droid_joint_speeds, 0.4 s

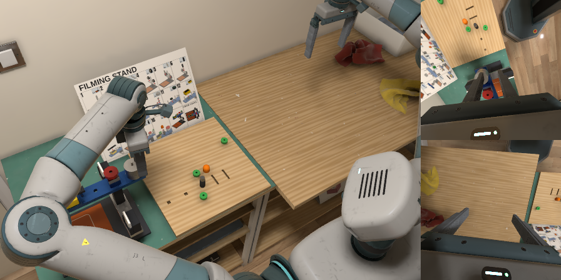R joints 123 40 -108 64 -70 104 -158, 682 -399 348, 0 0 -100, 0 100 0, 128. L joints 135 50 -119 108 118 -90 133, 534 314 288, 0 0 -100, -99 12 0, 42. Torso joints 621. Camera -92 431 1123, 57 -30 -76, -44 -90 2

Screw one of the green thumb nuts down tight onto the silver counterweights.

[0.00, 0.00, 0.00, 0.00, 0.00, 0.00, 0.00, 0.00, -0.28, -0.24, 0.00, 0.27, -0.18, 0.40, 0.29, 0.67, -0.002]
